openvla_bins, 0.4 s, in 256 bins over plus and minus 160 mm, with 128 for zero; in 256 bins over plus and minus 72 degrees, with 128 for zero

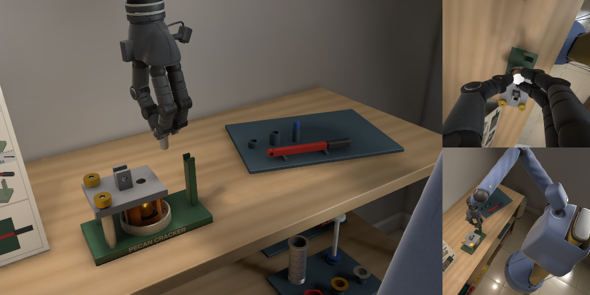R -107 -43 730, 5 89 46, 67 31 -68, 10, tips 0 -17 175, 15 17 178, -15 16 177. Camera 481, -4 -89 -46

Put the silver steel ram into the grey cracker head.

99 162 109 128 118 123 0 128 128 128 128 128 128 128 128 128
